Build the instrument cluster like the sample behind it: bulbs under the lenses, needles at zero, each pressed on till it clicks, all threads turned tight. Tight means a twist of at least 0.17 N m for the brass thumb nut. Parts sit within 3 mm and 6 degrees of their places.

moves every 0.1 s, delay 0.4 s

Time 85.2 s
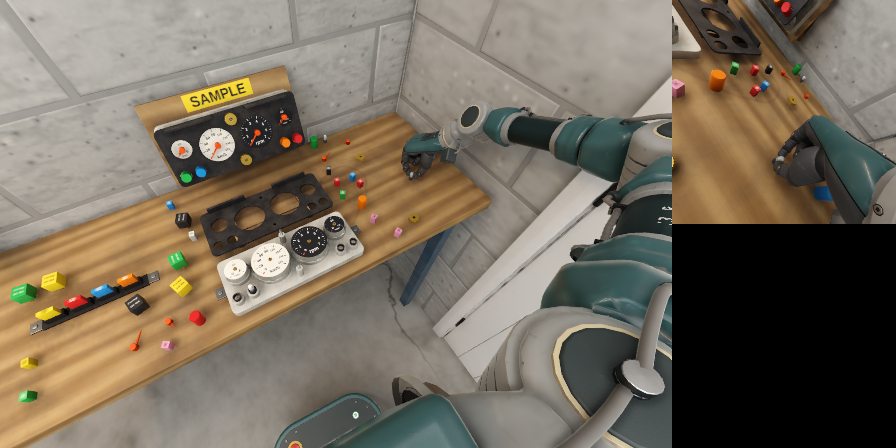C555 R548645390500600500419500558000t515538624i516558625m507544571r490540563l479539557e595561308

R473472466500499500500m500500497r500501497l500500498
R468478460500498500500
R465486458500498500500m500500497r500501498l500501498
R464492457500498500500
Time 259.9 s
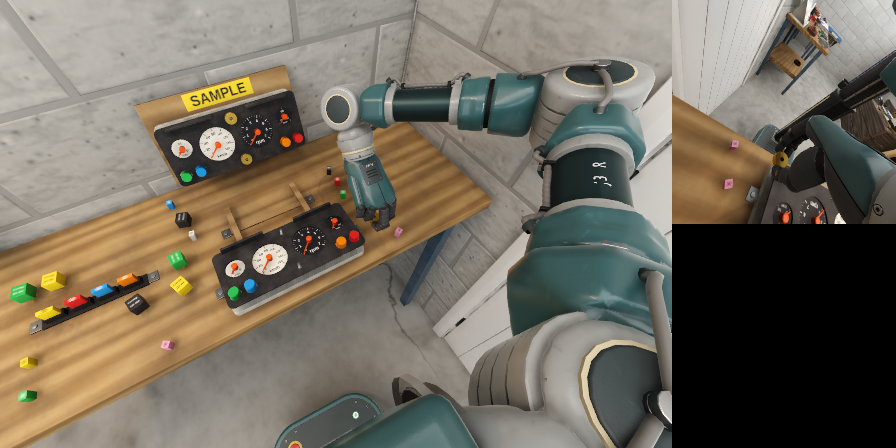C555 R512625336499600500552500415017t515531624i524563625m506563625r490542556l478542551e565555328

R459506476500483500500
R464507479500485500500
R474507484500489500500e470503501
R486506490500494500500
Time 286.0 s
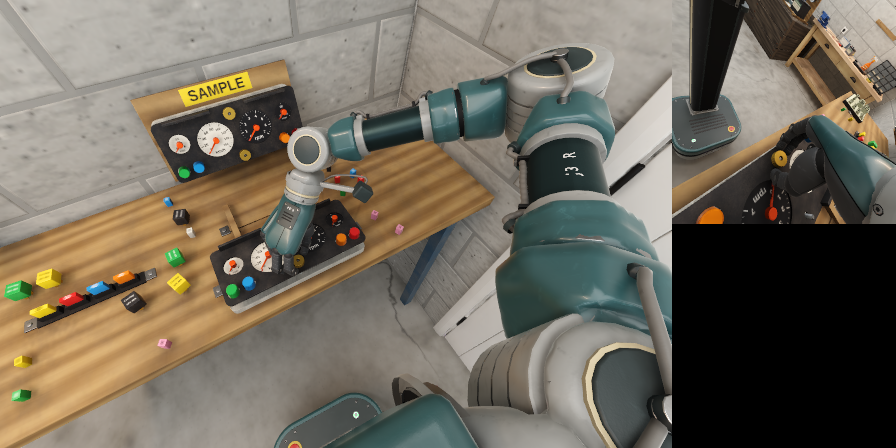C555 R478632317498600500468499405029t515525624i524569625m506568626r490540566l479539560e556555331

R500500499501445500500e460490501
R500499499501450499500e466488499
R499500498501461499500
R500500499501475500500
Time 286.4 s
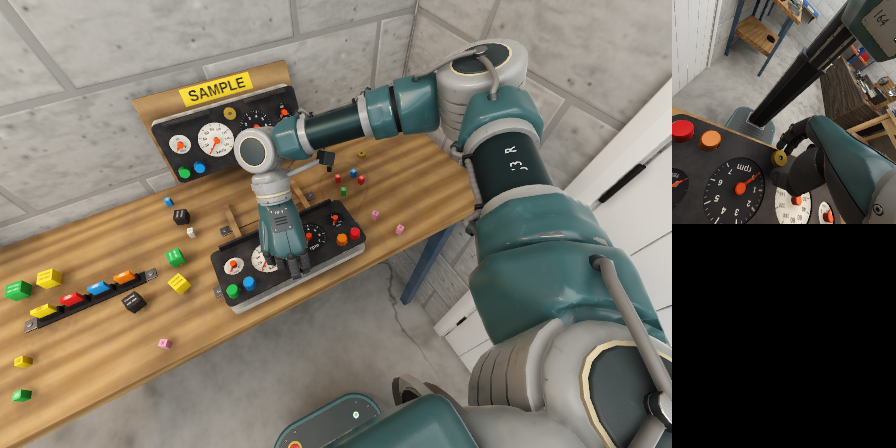C555 R478632316498600498548500412029t515525624i524569625m506568626r490540566l479539560e537554334

R500499500501489500500
hold
hold
hold
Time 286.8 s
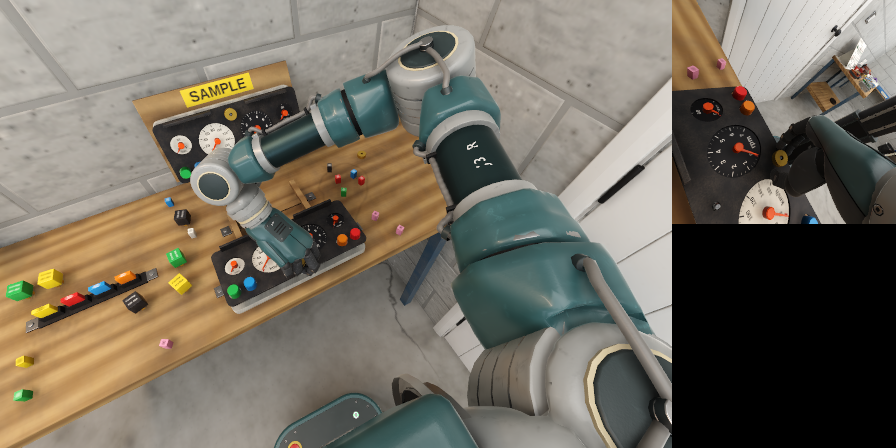C555 R478632316499600498592500460029t515525624i524569625m506568626r490540566l479539560e527551334

hold
R500500498
R500501498
hold
R500500499
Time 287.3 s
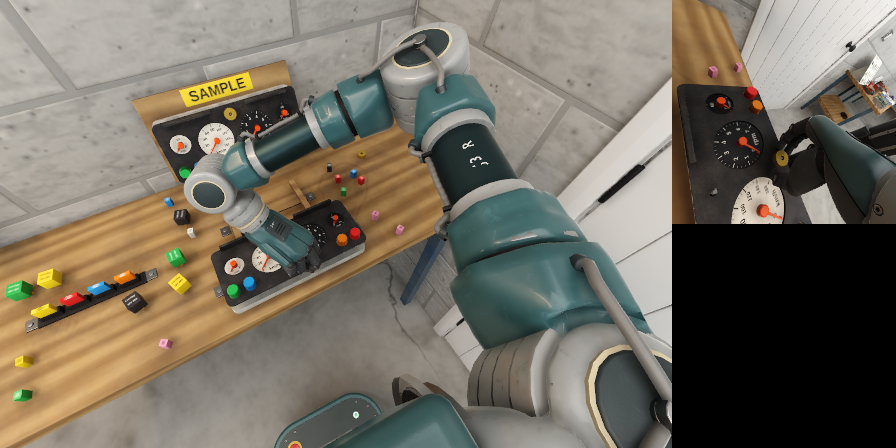C555 R478632317499600499594500465029t515525624i524569625m506568626r490540566l479539560e526551334

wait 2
Rt500504500i500495500m500494499
R500499499500501500500e500498500
R500499499500503500500t500504500i500495500m500494500e501497500
R499500499500504500500t500503500i500495500m500501500
R499500499500503500500t500503500i499500500
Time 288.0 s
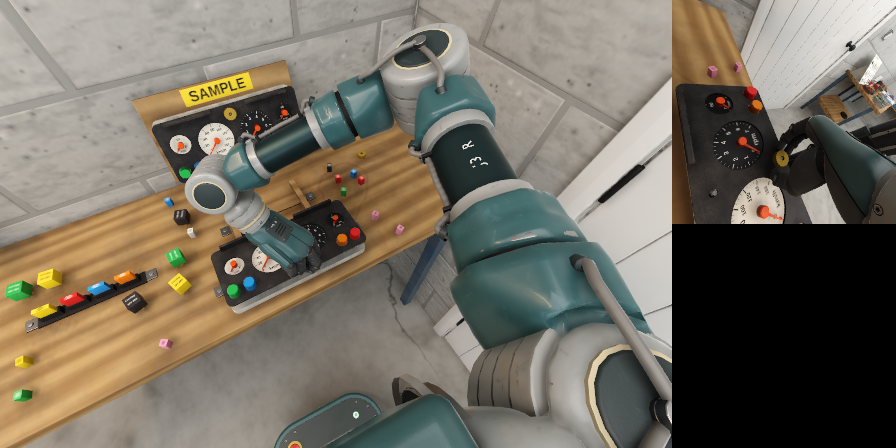C555 R478632316499600499594500465028t515525624i524569625m506568626r490540566l479539560e526551334

R499499499501503500500t500503499i499498499m500496498
R500499499501505500500t500506498i499495498m500492498r500500497l500500498
R500499499500510500500m500493498
R500499499500525500500t501507498r500500497l501500497
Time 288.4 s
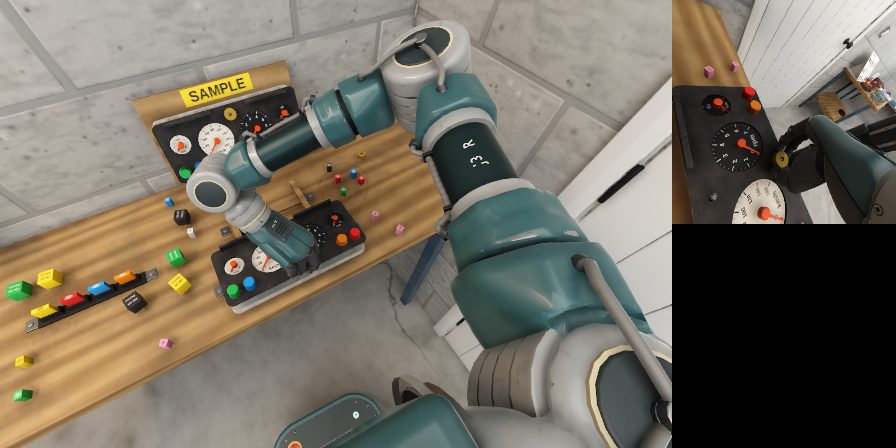C555 R478632317499600498592500461020t515529624i524564626m506565626r490540566l479539560e526550334

R500500499500540500500r500500497e522504501
R500500499500550500500l501501497
R500499499500554500500r499500497e539506499
R500499499500556501500t502508498i499495499m500494498r499500497l500500498
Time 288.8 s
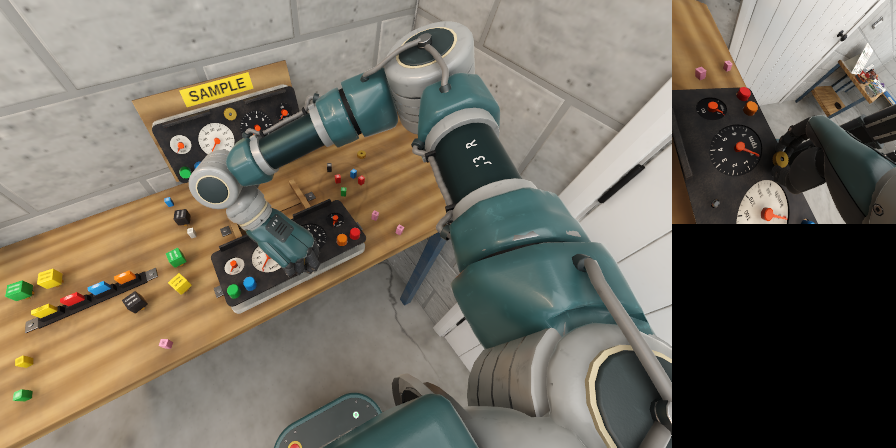C555 R478632317499600499586500449018t514530624i524563625m506564626r491540564l479539558e530552334

R500500499501557500500t502509498l500500498
R500500499501557500500t502510497i499494498m500493497r500501497l500500498
R500500499500556501500l500501498
R500500499500557501500
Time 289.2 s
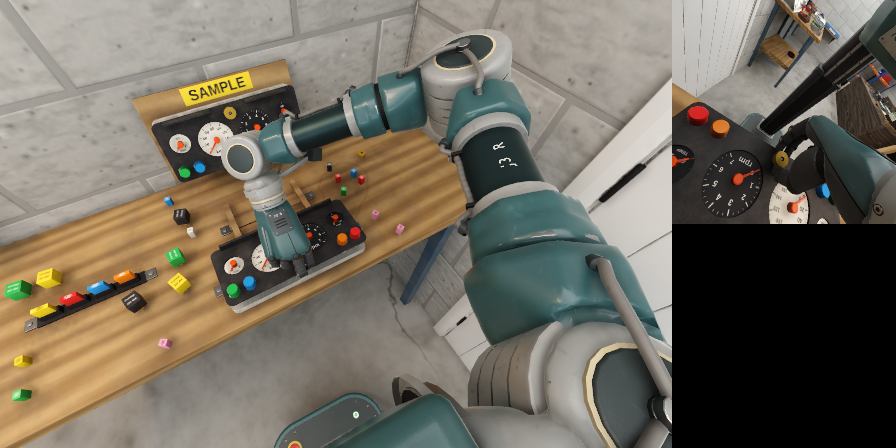C555 R479633317499600500517500401018t515530624i524563625m506564625r490540560l479540554e546554334

R500499499501555500500r500501499l500501499
R500499498501543501500
R499499498501531501500
R499499498501525500500r499502499l500501499e500467498
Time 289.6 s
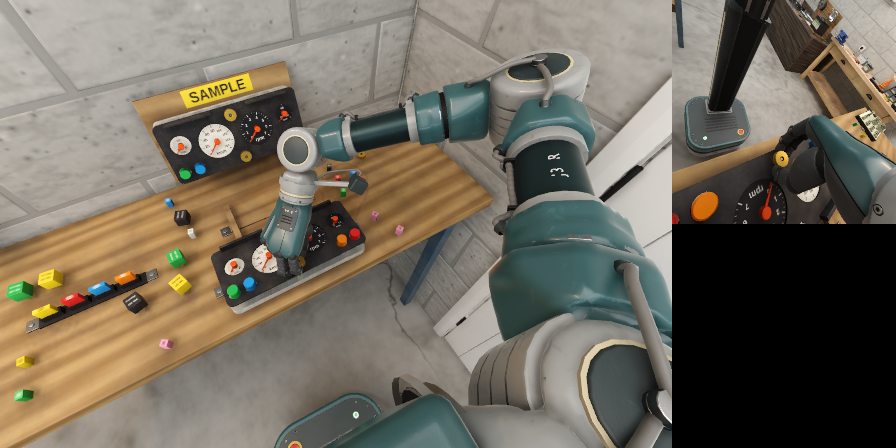C555 R478633317499600500445500416017t515531623i524563625m507563625r490541557l479540552e567556328

R500499498500524500500t502506499i499496500m499495499
R500499498500524500500t502507499e504487496
R500500498500524500500i499496499
R500500498500524500500
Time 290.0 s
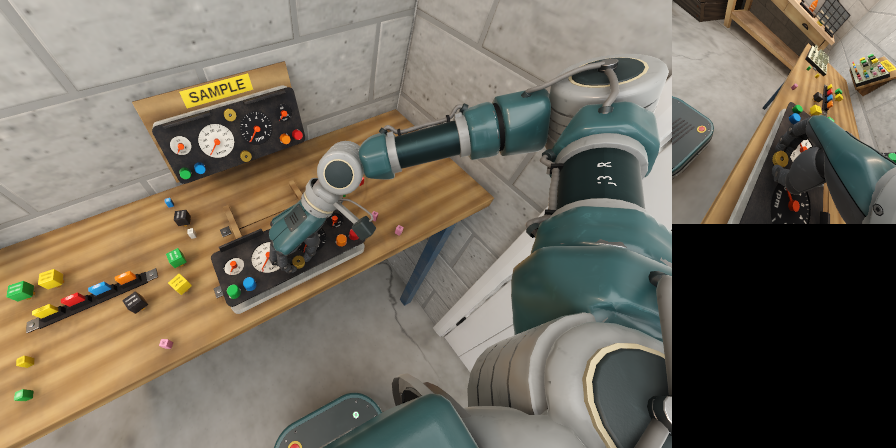C555 R478633317499600500408499462018t515530623i524563625m507563625r490542556l478541551e574548324

R500500498500524500500t501507498m500496498
R500500498500523500500t501508498
R500500498500528499500
R499500498501536499500t502508498i499495499m500494498
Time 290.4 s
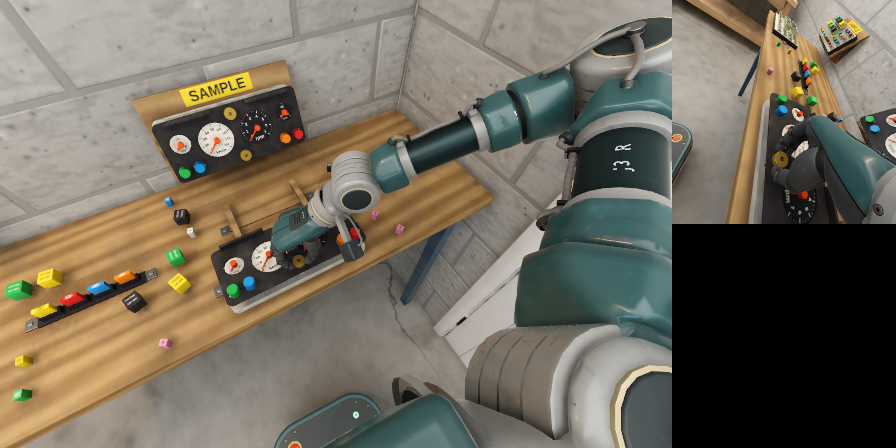C555 R479632317499600500400499496018t516530624i524563626m506563626r489543556l478542550e576546323

R499500498501543500500t502510497i499494498m500493497e487521508
R499500498500549500500
R499501498500554499500
R499501498501557499500m500494498e443526520
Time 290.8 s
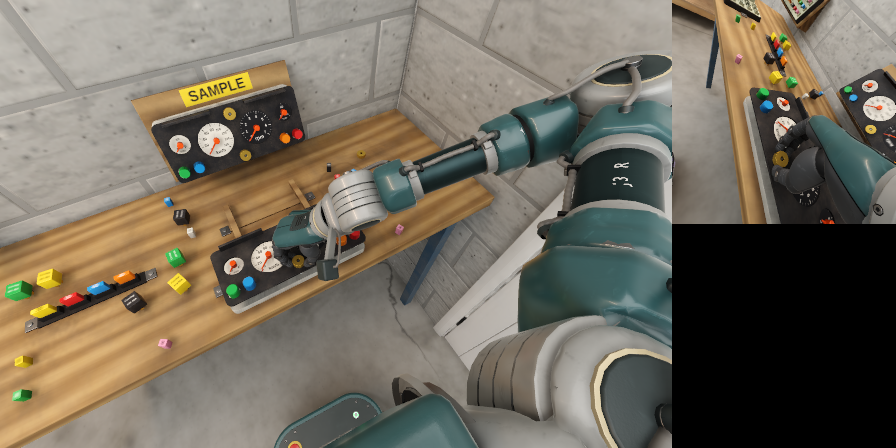C555 R479632316500600500409500542018t515531624i524563625m506563625r489543556l478542550e578556322

R499500498501557499500
R498500498500557499500e441519511
R498500498500556498500e440498510
R499500498500546498500e450483507
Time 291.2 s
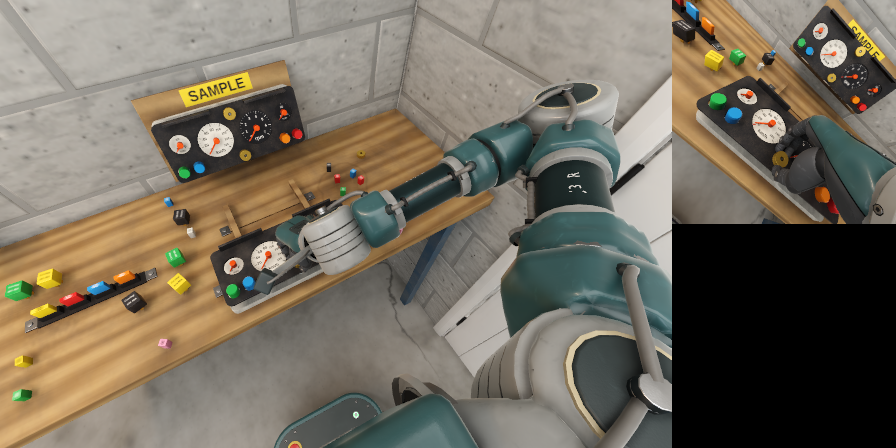C555 R478632316499600499456501590017t515531624i524563625m506563625r489543556l478542550e561566329

R499500498500534498500e467479505
R499499498500520499500e481486502
hold
hold
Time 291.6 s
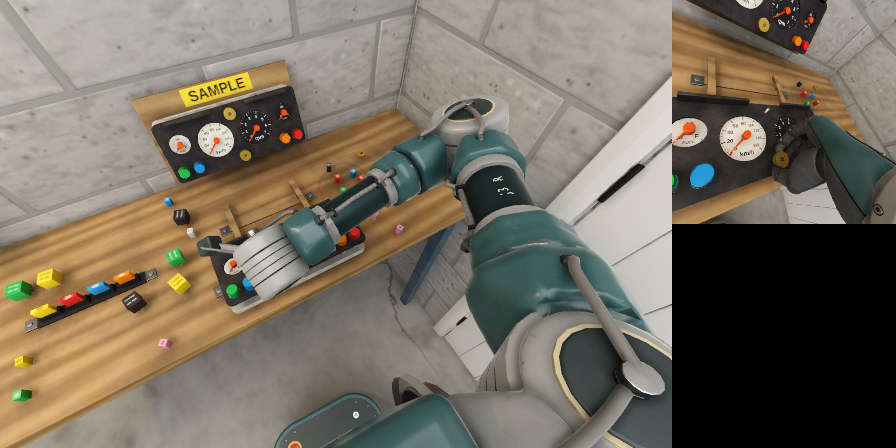C555 R478632316499600499536502593017t514531624i524563625m506563625r489543556l478542550e538568333

R499500498499498499500t502508498i499496499m500495498e499493501
R499500498500494499500t501503499i500498499m500498499e499486502
R499499498500486500500t500499500i500501500m500501500e503481502
R499499499500476500500i500501500m500501500
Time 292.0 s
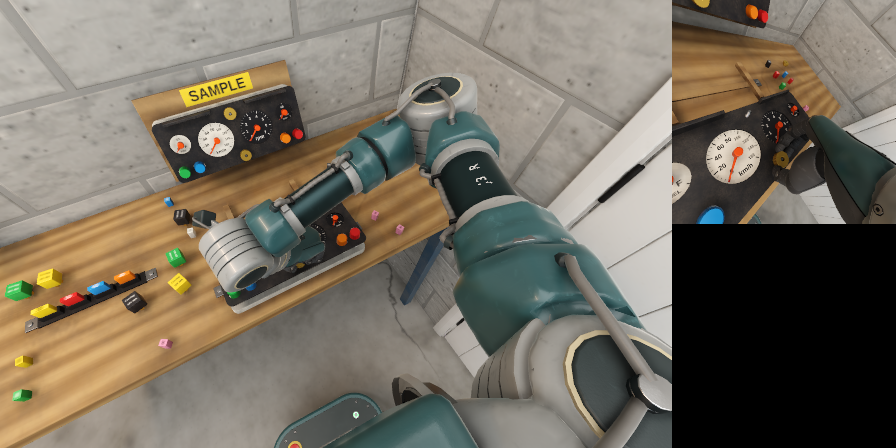C555 R478632316499600499558501582017t514531624i524563625m506563625r489543556l478542550e533564334

R499499499500463500500t500498500i500501500m500502500e521480501
R500500499500452500500t500498500i500502500m500502500
R501499498500447500500t500497500i500503500m500503500
R501499498500445501500i500502500m500502500
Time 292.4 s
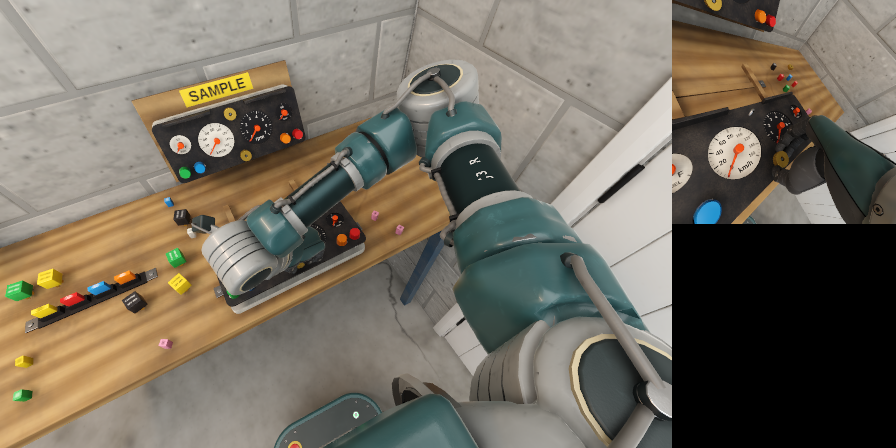C555 R478632316500600499545501590020t515530624i524565625m506565626r489543556l478542550e534558335

R500499499500445501500i500502500m500502500r500498504l500498504
R500499499500445500500r500499504l501497504
R500499499500445500500r500498506l500499504
R499500499500448501500t500499500r500500504l501500502e523470486
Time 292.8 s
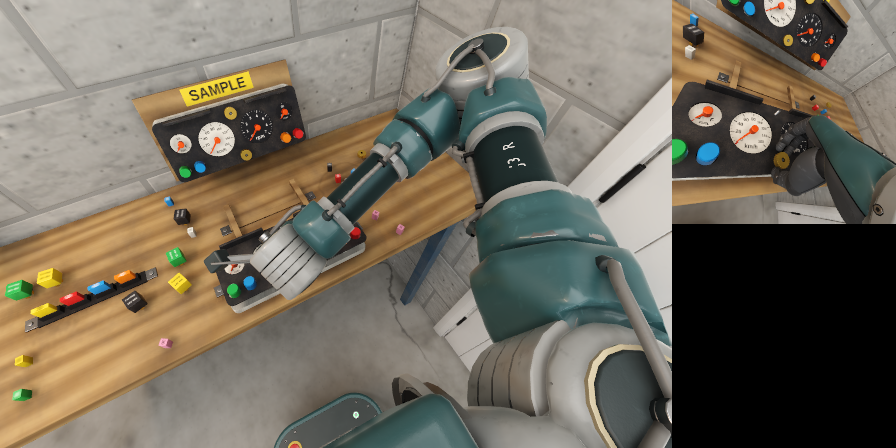C555 R478632316500600499474501597026t515527624i524567625m506568626r489543556l478542550e553549332

R499499500500462502500r500501503l501500502
R499499501500477501500r500500502
R500500500499485500500r500500502l500500502e494486498
R500500500499486500500
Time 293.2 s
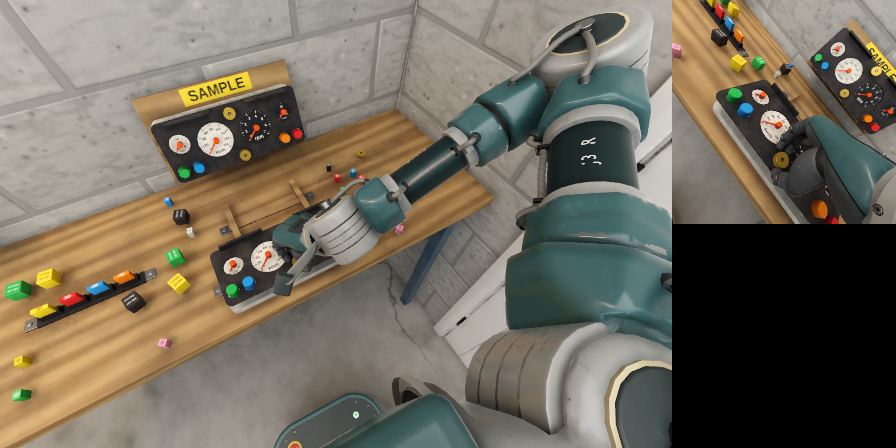C555 R478632316500600500411500546028t515526624i524568625m506569626r490541561l478540555e569540326

R500499499500485500500r500500502l500500502
R500499499500485500500r500499501
R499500499500485500500r500499501
R499500499501485500500e498500501
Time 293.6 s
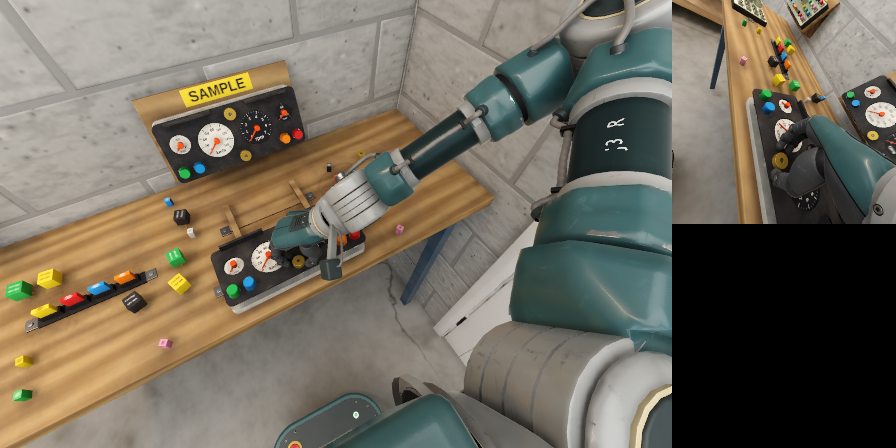C555 R479632316499600500401499512028t515525624i524568625m506569626r490541564l478540557e567532325

R499500499501485499500l501499501e504508501
R499500497500485500500
R500500497500485500500
R501500498500485500500e512526500
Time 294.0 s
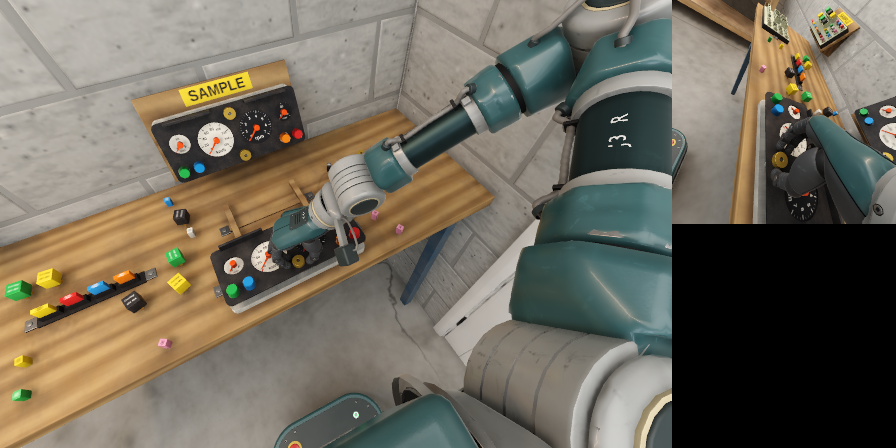C555 R478632317499600500401499490028t515525624i524568625m506569626r490541566l478540559e566532325

R500500498500485500500e510526500
R499500498500485500500
R499500499500479500500e501527502
R499500499500464500500
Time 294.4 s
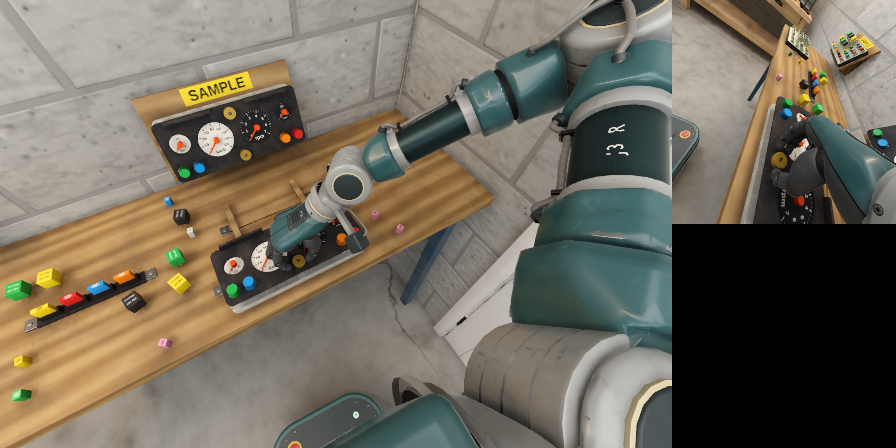C555 R478632317499600501405499469028t515525624i524568625m506569626r490540566l479539560e571540325

R501501500500451500500
R499500499500446500500
R498499499501445500500e454505515
R498499499501445500500
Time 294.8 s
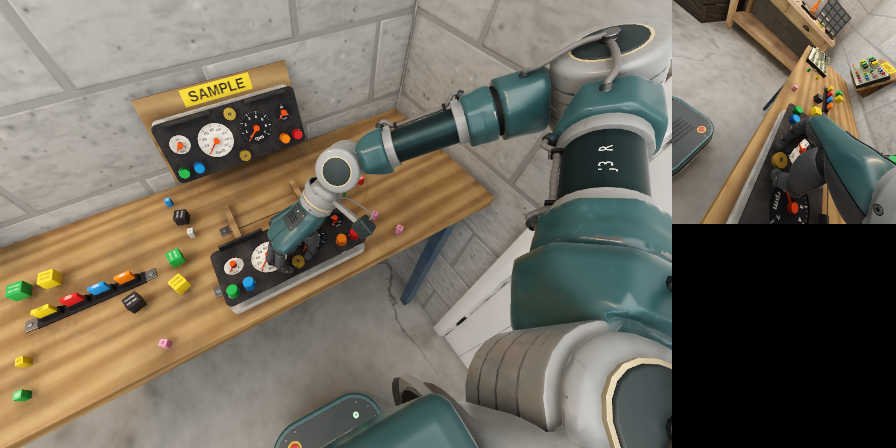C555 R478632317499600500419499442028t515525624i524568625m506569626r490540566l479539560e570551327

R499499499501445500500e450499510
R500500499501445499500
R500500499501445499500e456497504
R499500499501445499500e458490501
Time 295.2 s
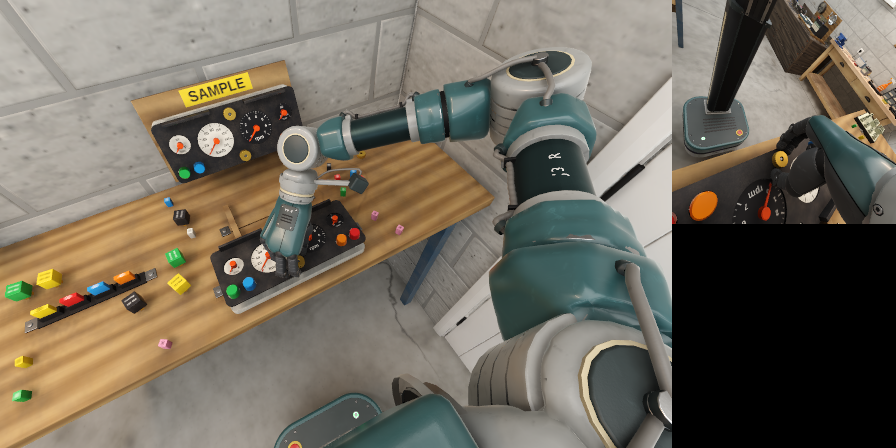C555 R478632317498600500486499401028t515525624i524568625m506569626r490540566l479539560e552555332

R499500499501449499500e463485499
R500500499501460500500
R500499499501473500500
hold
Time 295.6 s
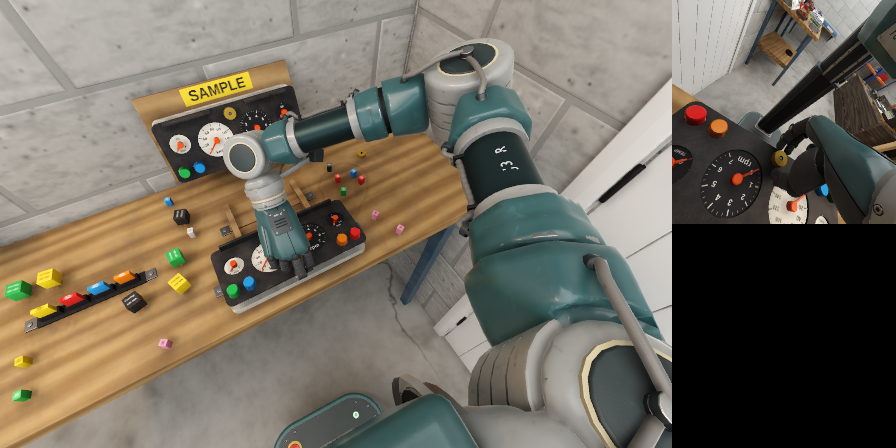C555 R478632316498600498563500422028t515525624i524568625m506569626r490540566l479539560e533553334

R500500500501497499500
hold
R499500499500500500500
hold
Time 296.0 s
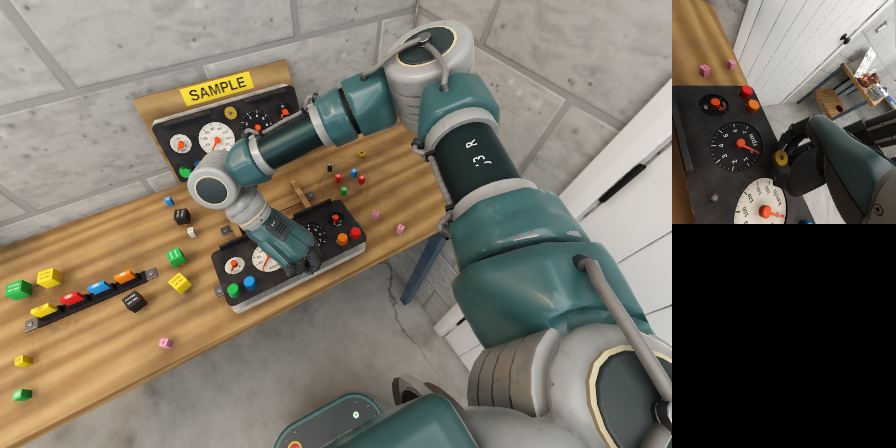C555 R478632316498600498593501465028t515525624i524568625m506569626r490540566l479539560e526550334

hold
R500500498500501500500t500503500i500496500m500495499
R500500498500502500500m500494499
R500499499500502500500t500503501i500496500m500495500
R500499499501503500500t500503501i500501500m501500500
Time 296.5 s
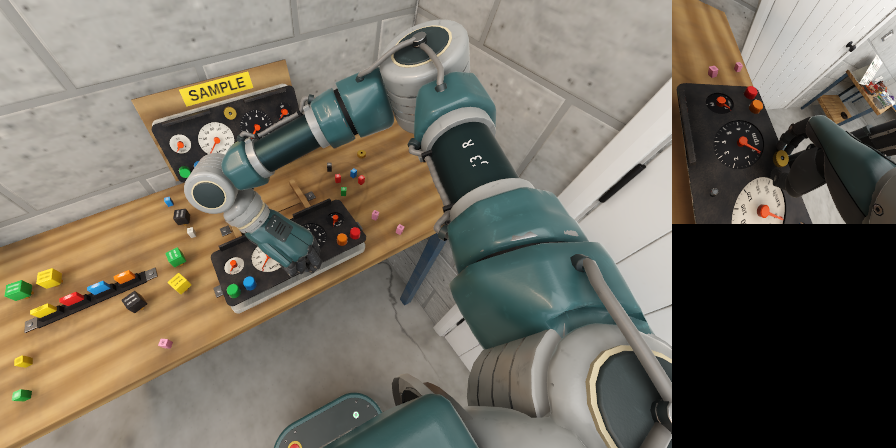C555 R478632317499600499594501465028t515525624i524568625m506569626r490540566l479539560e526550334

R499500499501503500500t500503500i500501500m500501500
R499500499500504500500t500501500i500499500m500498500
R500500499500506500500t501504499i499496500m500495499r500500499l500501499
R500500499500510500500t501505498i499496499r500500497l501500497
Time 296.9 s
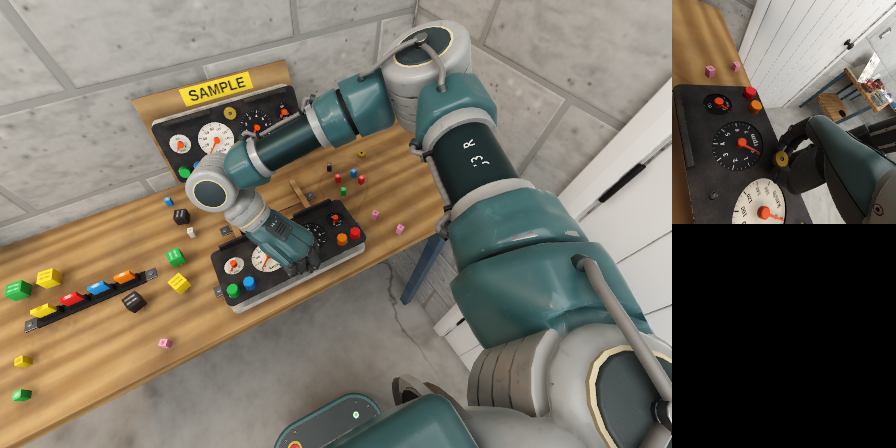C555 R478632317499600499593501462021t515529625i524565625m506565626r490540566l479539560e526550334

R500500499500524500500l501500497e512502501
R500500499500539500500t501506498i500497499m500496498r500500497
R500499499501550500500t501507498m499495498r500500497l500500497
R500499499501555500500
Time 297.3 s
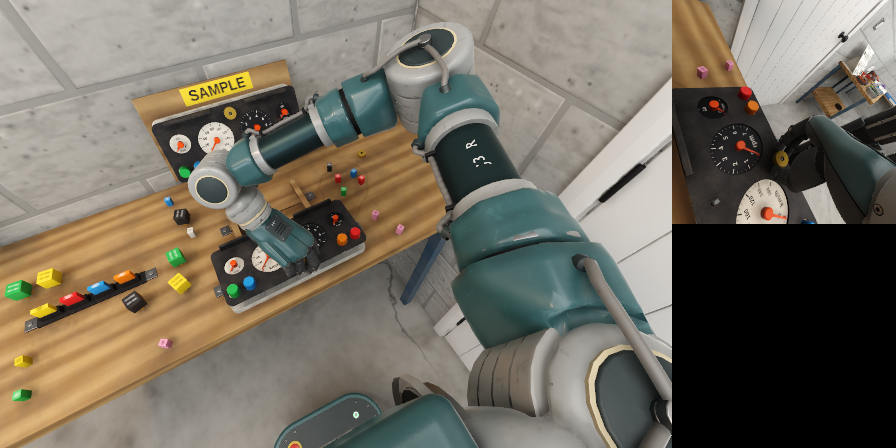C555 R478632317499600499586500449019t515530624i524564625m507564626r490540564l479539558e528551334

R500499499500556501500t501508498i499496499r500500497l500501498
R500499498500556501500t501509498i499495499m500494498r500501497l501501498
R500500498500557500500t501510498l501501498
R500499498500557500500t501509498m500495498r500501498l500501498
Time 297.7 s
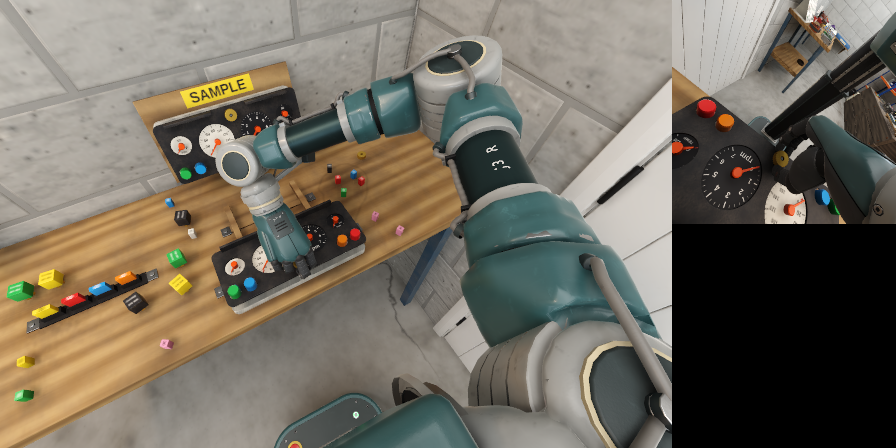C555 R478633317499600500537500407018t515531623i524564625m506564625r490540561l479539555e541555334

R500499498500556500500t502511497m500495498r500501498
R500500498500554500500
R499499498500543501500r500501499l500501499
R499499498501531501500
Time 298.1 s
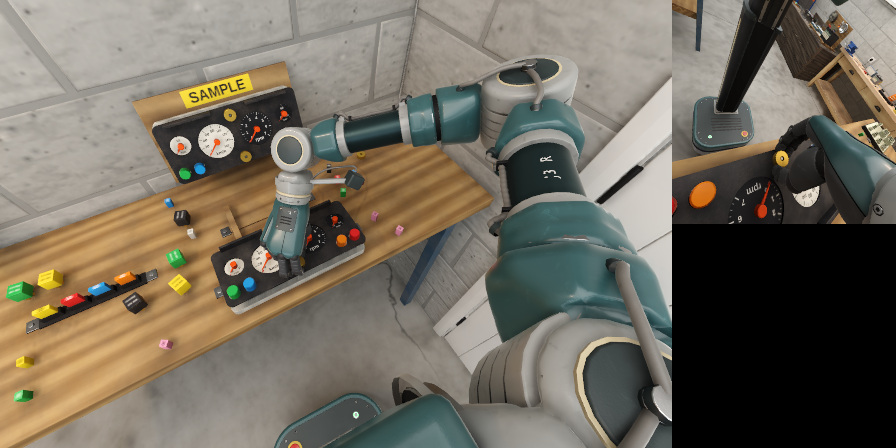C555 R478633317499600500454500411017t515531624i524564625m506563625r490541558l479541552e563557329

R499500498501526500500t501509498r499501499
R499500498500525500500t501507498i499497499m500496499
R499499498500524500500
R499500498500524500500m500497499e488461504
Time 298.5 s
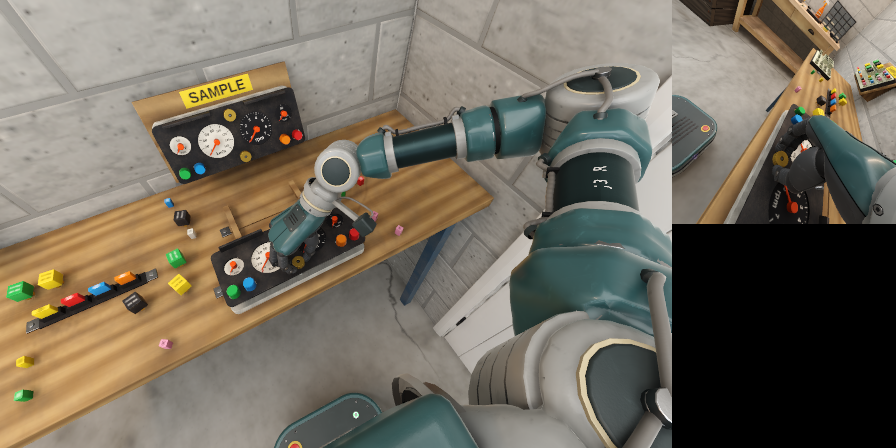C555 R478633317499600501410499457017t515531624i524564625m506563625r490542557l478542551e576556324

R499500498500523500500
R500499498500524499500t503510497
R500500498500524500500t503511497m500496498
R500500498500529500500t503512497i500496499m500495498
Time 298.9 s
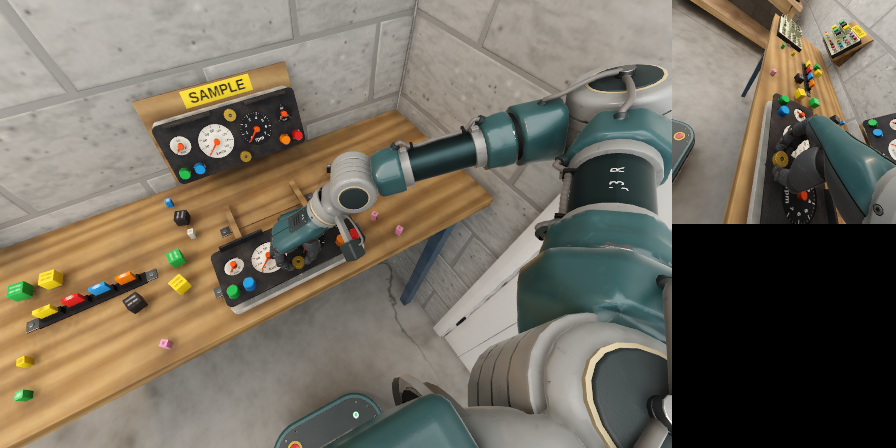C555 R478632317499600501400499495018t514530624i524563625m506563625r490543556l478542551e576549323

R500500498500537499500
R499500498500543499500i499495499m500493498e487524507
R498500498501549499500
R498500498501554499500e455524520
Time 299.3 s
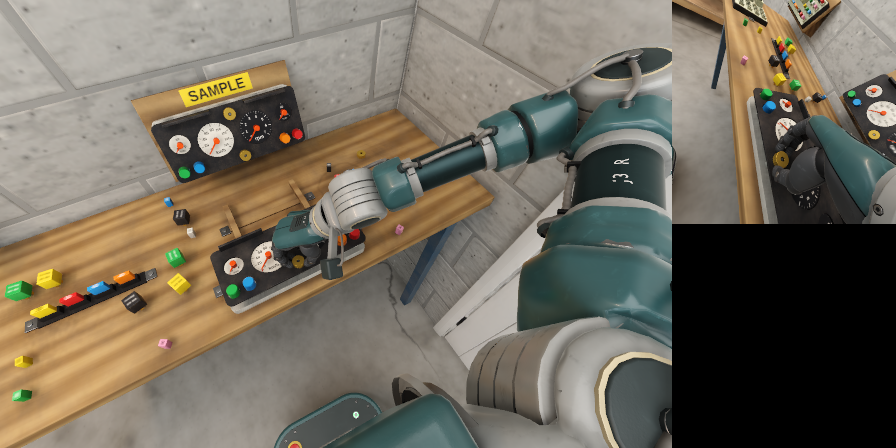C555 R478632316499600500404499528017t514531624i524563625m506564625r490543556l478542551e578553322

R499500499501557499500
R499500498501558499500e441527515
R499501498500558499500e440519510
R498500498500556499500e443498510
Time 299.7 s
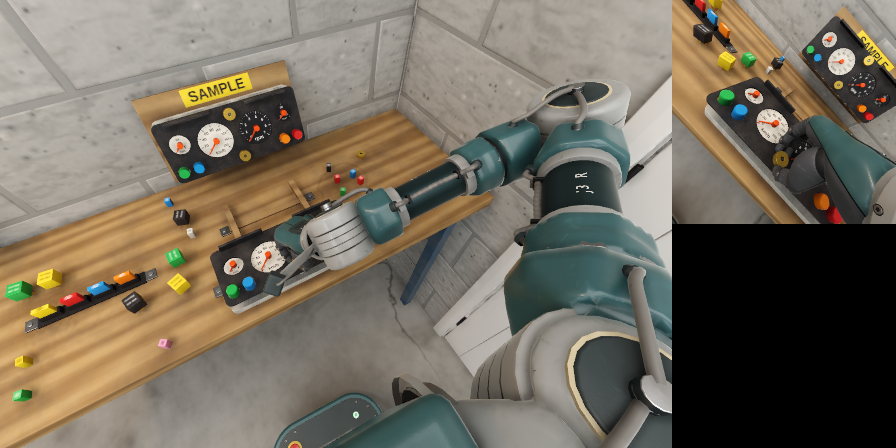C555 R478632316500600499446501584017t514531624i524563625m506563626r489543556l478542551e567564327

R498500498500546498500e452483508
R499499498500534498500e467479505
R499499498500520498500e482485503
hold
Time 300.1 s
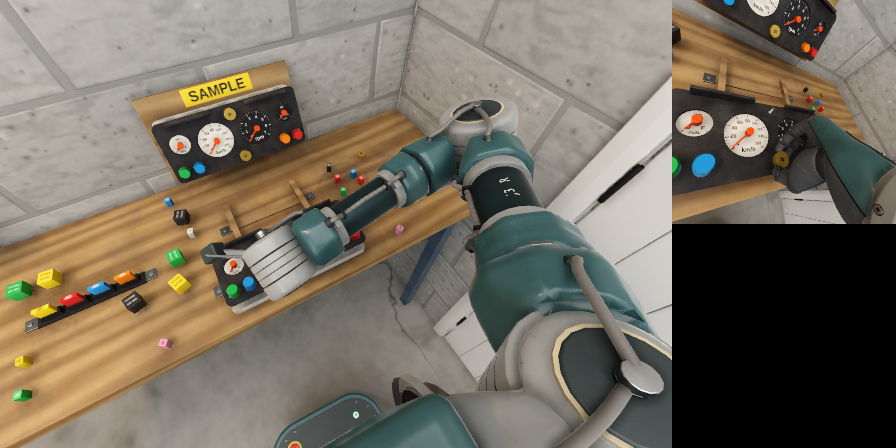C555 R478633316498600498528502596017t514531624i524563625m506563626r489543556l478542551e542570333

hold
R499499499500498499500t503509498m500494498
R499499499500495500500t501503499i500498499m500498499e501490501
R499500498500487500500t499500500i500501500m500501500e501479502
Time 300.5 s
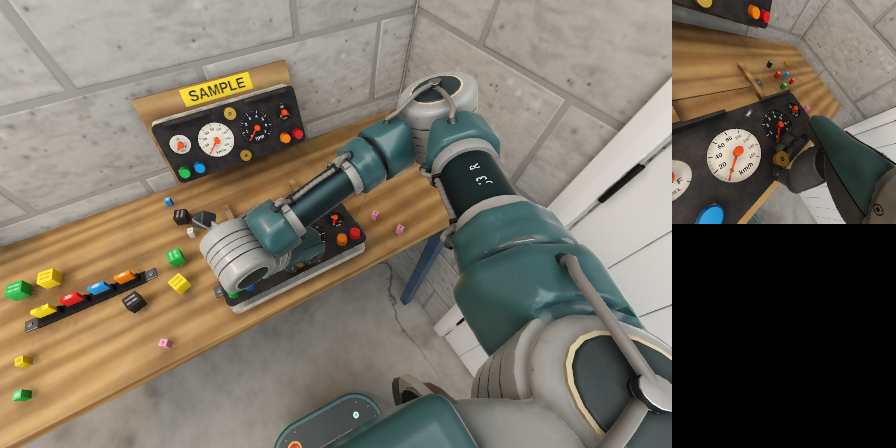C555 R478632316499600499558501582017t514531624i524563625m506564626r489543556l478542551e533564334

R499500498500477500500t500499500i500501500m500501500
R499499499499464500500t500498500i500502500m500502500
R500499499499454500500t500497500i500502500m500502500
R501499499500448500500t500496500i500504500m500503500
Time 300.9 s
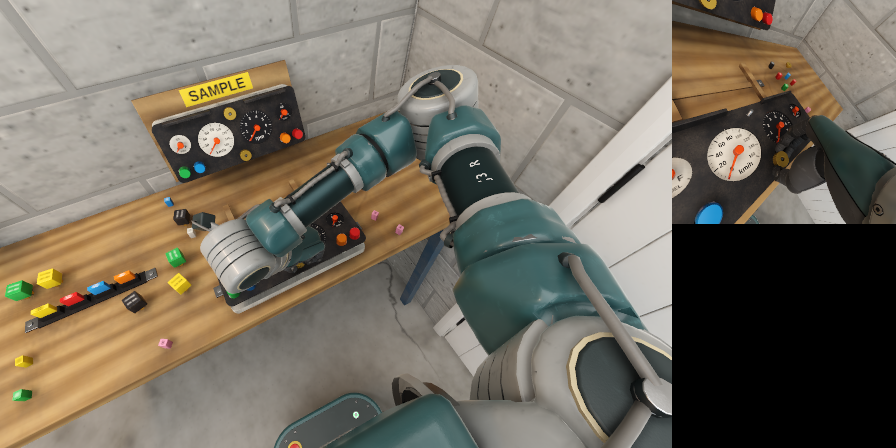C555 R478633316499600499549501587019t514530624i524564625m506564626r489543556l478542551e533560334

R501499498501446500500i500503500
R501499498501446500500m500502499r500498503l500499501e563494484
R501500499500447500500t501499500m500500499r500498506l501498505
R501500499500447500500r500498506l500499504
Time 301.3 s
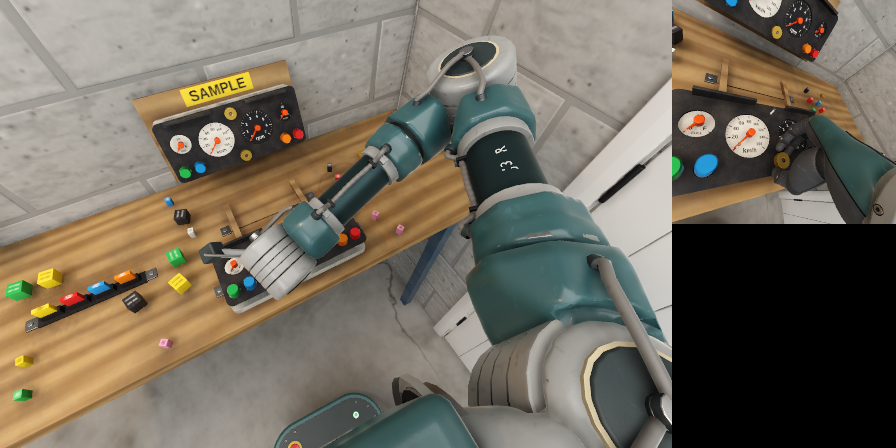C555 R478632316500600498487502599025t514527624i524567625m506568626r489543556l478542551e546552334

R499500499500449501500r500500503l501498504
R499499500500461501500r500500502l501498503
R499499501500475501500r500500502l501499503e499476496
R499500500499482501500r500500502
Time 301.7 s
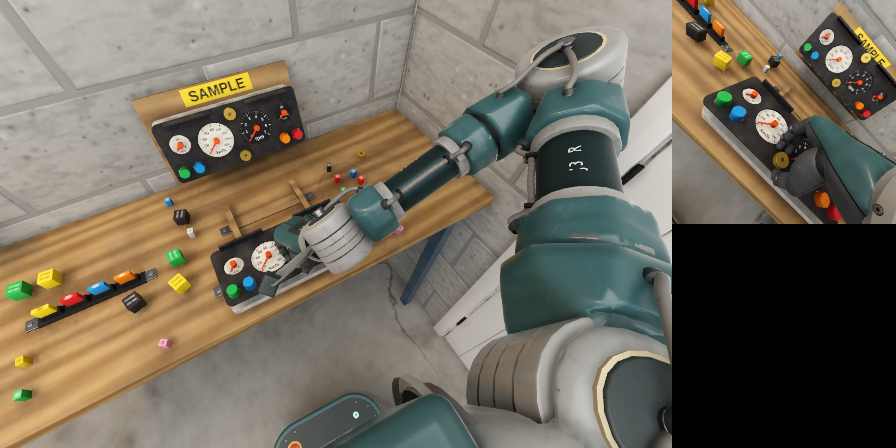C555 R478632316501600500419500559029t514525624i524569625m506569625r490540561l478540555e569547327

R500500500499484500500r500500502
R500499500500484500500r500500502l500500501
R500500499500483500500
R500500498500484500500
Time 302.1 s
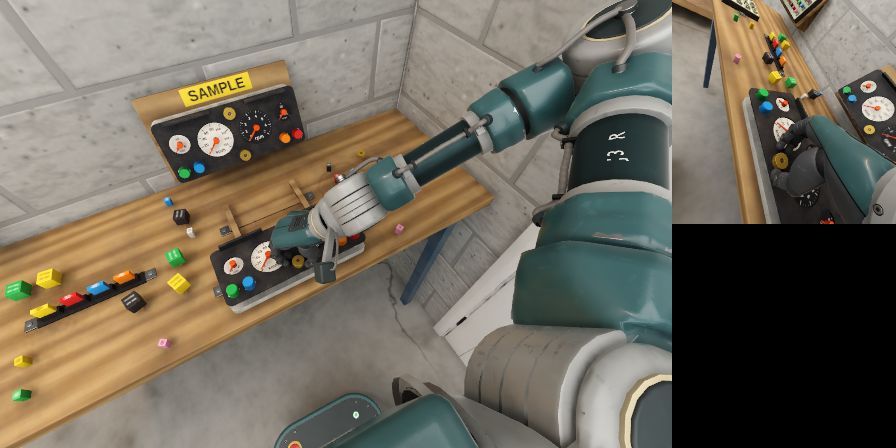C555 R478632316499600500401499517029t514525624i524569625m506569625r490540564l479539558e570537325

R500500499500485500500e498500501
R499500499501485499500e501506502
R498500497501484500500
R499500497500484500500
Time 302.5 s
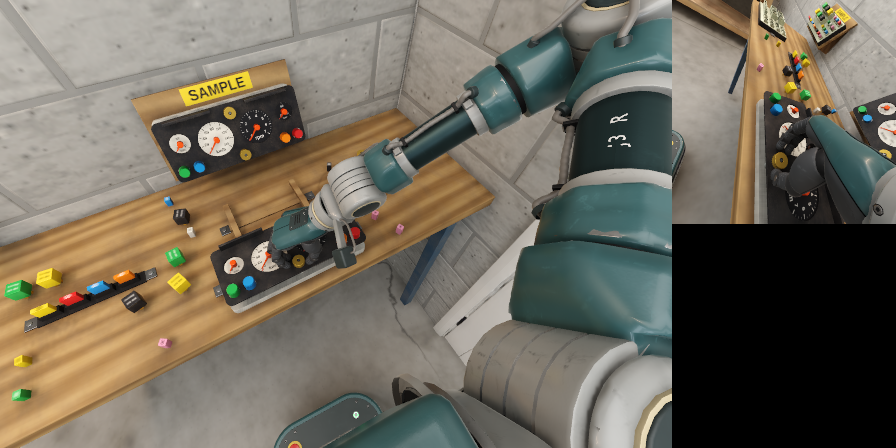C555 R479632317499600500400499493029t514525624i524569625m506569625r490540566l479539559e567532325

R501500498499485500500e515530499
R501500498500485500500e512527499
R500500498501477500500e506532501
R499500499500463500500e494535506
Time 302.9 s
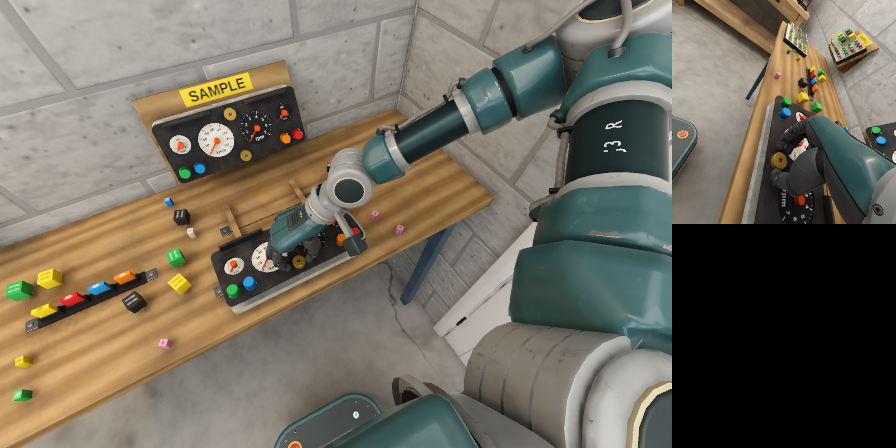C555 R478632317499600501404499471029t514525624i524569625m506569625r490540566l479539559e569538325

R499500500500452500500
R499500500500447500500
R499500499500446500500e457505515
R499500498500446500500
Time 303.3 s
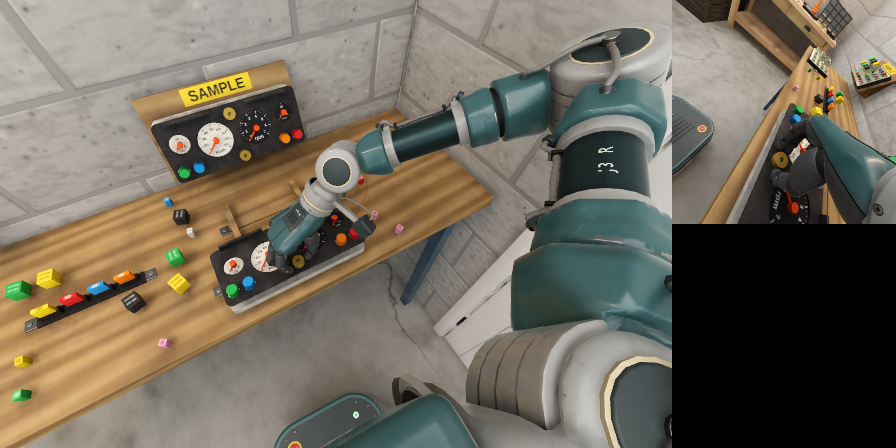C555 R478632317499600500422499438029t514525624i524569625m506569625r490540566l479539559e570551327

R499499499501452500500e456498510
R500499499501463499500
R500499499501476499500
R500500499501489500500
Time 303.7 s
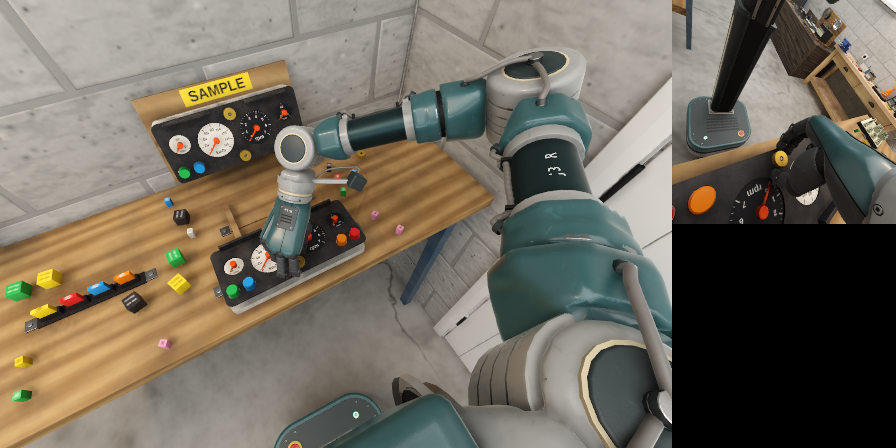C555 R478632317498600499490499401029t514525624i524569625m506569625r490540566l479539559e553555332

hold
hold
hold
Rt501504500i500495500m500495500
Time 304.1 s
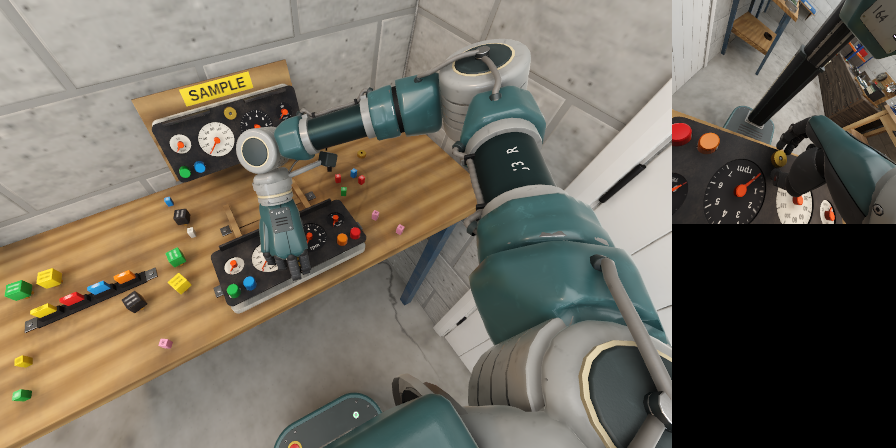C555 R478632317498600499528500404029t514525624i524569625m506569625r490540566l479539559e544555334

R500500499500501499500t501509500
R500500500500503499500t500504500i500495500m500495500
R500500499500503500500i500499500m500495500
R501500499500503500500t501503499i499497499m500498499
R501500500501504500500t502514496i499492498m500494497r500500498l500501498
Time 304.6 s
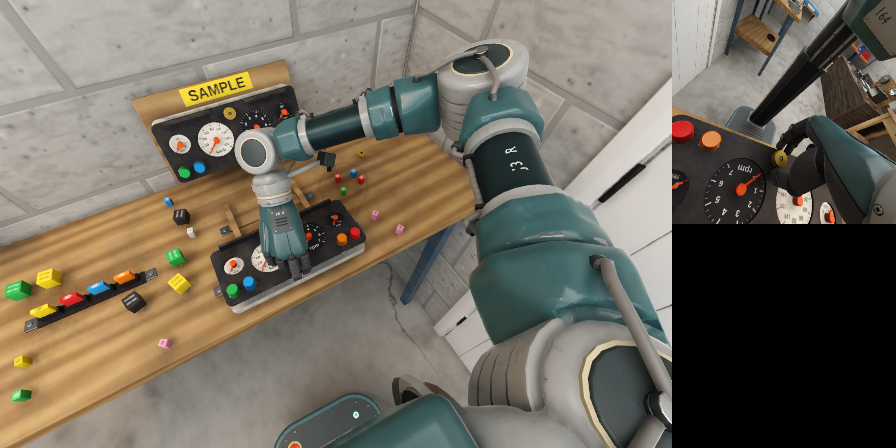C555 R478632317498600499528500404024t515527624i524566625m506566625r490540566l479539559e543555334

R500500500501505500500t502519494i499490497m499492496r500500497l501500497
R500500499500509500500t502520494i498489497m499490496l501501497
R501500499500523500500t503521492i498488496m500489495r500500497l501501497e519500497
R501500499500538500500r500500497
